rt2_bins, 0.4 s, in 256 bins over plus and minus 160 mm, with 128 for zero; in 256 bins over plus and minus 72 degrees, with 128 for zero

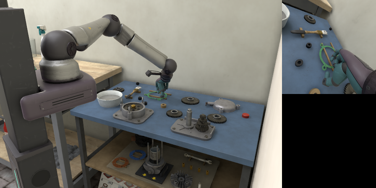R 653 102 32, 0 0 -100, 50 87 0, 25, tips 17 19 106, 17 74 107, 6 43 74, -10 41 66, -21 39 60. Base. Camera -256 -797 572, 60 70 -38, 76 -65 -1

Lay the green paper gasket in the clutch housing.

0 127 129 113 128 128 127 189 128 128 128 128 128 128 128 128 128 128 128 128 128 128 128 128 128 128
